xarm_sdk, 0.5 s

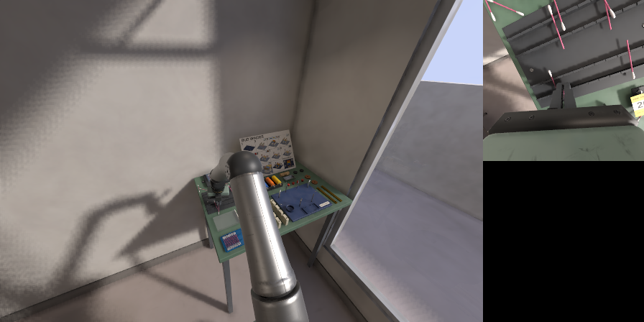R 664 -37 28, 16 1 -99, -28 -96 -5, 3. Base. Camera 14 113 719, 77 -35 -53, -41 -91 0
arm.set_servo_cartesian([664.2, -37.3, 27.8, -176.9, -8.9, -16.7])
arm.set_gripper_position(23)
base.move(0.0, 0.0, 0.0)

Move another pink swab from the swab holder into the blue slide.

arm.set_servo_cartesian([604.8, -46.3, 53.0, -177.8, -4.1, -10.6])
arm.set_gripper_position(3)
base.move(0.1, 0.0, 0.0)
